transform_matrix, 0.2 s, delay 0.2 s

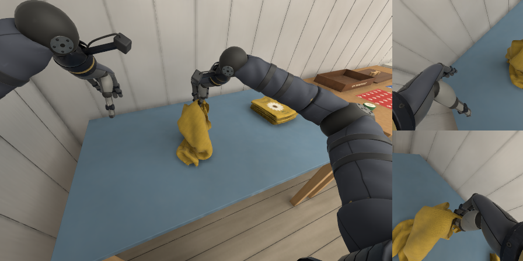R 623 -145 216, 14 5 -99, 92 37 14, 0, tips 16 38 125, 23 53 127, 3 52 127, -13 47 122, -28 49 109. L 568 128 283, 0 0 -100, -100 0 0, 96, tips 15 12 123, 21 -106 124, 4 -106 125, -13 -107 122, -28 -104 102. Base. Head -13 41. Camera 133 -20 511, 73 -17 -66, -23 -97 0
right matrix: -0.375 0.917 0.136 0.623 0.927 0.372 0.050 -0.145 -0.005 0.144 -0.989 0.216; gripper: 0.000; thumb: 0.016 0.038 0.125; index: 0.023 0.053 0.127; middle: 0.003 0.052 0.127; ring: -0.013 0.047 0.122; little: -0.028 0.049 0.109
left matrix: 0.001 -1.000 -0.002 0.568 -1.000 -0.001 0.000 0.128 0.000 0.002 -1.000 0.283; gripper: 0.096; thumb: 0.015 0.012 0.123; index: 0.021 -0.106 0.124; middle: 0.004 -0.106 0.125; ring: -0.013 -0.107 0.122; little: -0.028 -0.104 0.102
base: 0.000 0.000 0.000
head: -0.234 0.716

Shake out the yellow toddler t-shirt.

right matrix: -0.386 0.887 0.255 0.619 0.922 0.372 0.105 -0.137 -0.001 0.276 -0.961 0.289; thumb: 0.022 0.082 0.099; index: 0.017 0.025 0.111; middle: 0.005 0.037 0.118
left matrix: 0.001 -1.000 -0.001 0.568 -1.000 -0.001 0.000 0.128 0.000 0.001 -1.000 0.283
